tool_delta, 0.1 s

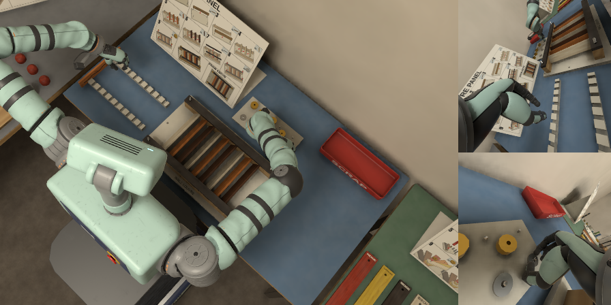R 259 1478 509, 0 100 0, 94 0 -33, 9, tips 15 24 90, 15 54 91, 5 37 60. L -292 1324 734, 0 100 0, -100 0 -5, 5, tips 13 -26 105, 13 -52 106, 6 -36 62. Base. Camera 2305, 5 95 32, 100 -5 0

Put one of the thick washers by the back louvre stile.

R500500501500500500491t500504499i500494499m500500498 L500500500500500500501t500499500i500500500m500500500
